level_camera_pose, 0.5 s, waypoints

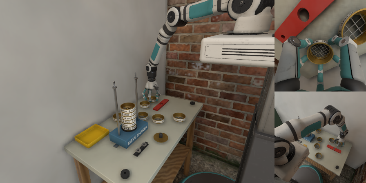R 97 517 1144, 0 100 0, -81 0 59, 78, tips 0 -47 147, 45 -15 146, 28 39 146, -28 38 146, -45 -14 146. Base. Camera 543, -2 37 93, 100 4 0
R524629536500600500419500559078t500500500i500500500m500500500r500500500l500500500 B500500500

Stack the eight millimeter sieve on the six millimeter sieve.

R524627536500600500419500559058t500511498i486505497m492488497r508488497l514505497
